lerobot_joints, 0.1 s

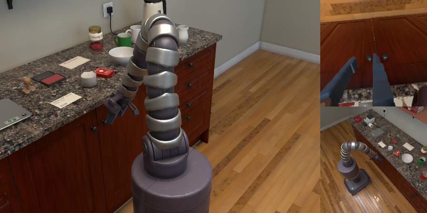R joints 31 7 9 35 -41 -2 -5, 493 -168 805, 50 4 -86, -9 100 -1, 57. Torso joints 71. Camera -588 795 1741, 54 -67 -52, -78 -63 0
{"j1.pos": 31.3, "j2.pos": 7.3, "j3.pos": 9.1, "j4.pos": 35.1, "j5.pos": -41.4, "j6.pos": -2.3, "j7.pos": -4.9, "grip.pos": 49, "t1.pos": 70.7}

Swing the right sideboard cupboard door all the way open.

{"j1.pos": 30.7, "j2.pos": 7.9, "j3.pos": 8.6, "j4.pos": 34.9, "j5.pos": -41.0, "j6.pos": -2.7, "j7.pos": -4.5, "grip.pos": 49, "t1.pos": 70.7}
